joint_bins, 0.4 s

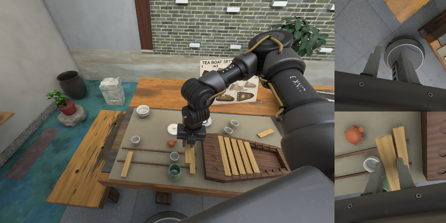R joints 100 31 -117 131 -68 -8 30, 392 -215 116, 1 0 -100, -40 -92 -1, 25. L joints 137 63 -132 125 -79 17 -20, 400 430 260, 0 0 -100, 24 -97 0, 32. Torso joints 743. Base. Head -19 46. Camera 127 -26 660, 65 -22 -72, -32 -95 0

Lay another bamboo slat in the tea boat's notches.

129 187 117 148 123 114 88 37 128 128 128 128 128 128 129 74 128 128 128 128 128 128
